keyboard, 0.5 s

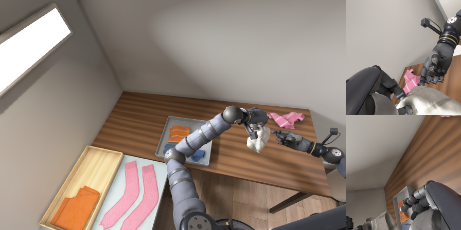R 405 769 432, -95 -29 13, -7 59 81, 20, tips 15 22 124, 15 72 126, 6 43 74, -10 40 66, -22 39 59. L 308 711 445, 24 97 9, -91 26 -34, 0, tips 16 -40 123, 16 -56 125, 7 -45 63, -10 -43 56, -22 -42 51. Base. Camera 972, -11 78 61, 99 14 0

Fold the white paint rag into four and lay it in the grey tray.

R> a10 r3 w5 k6 q2 j7
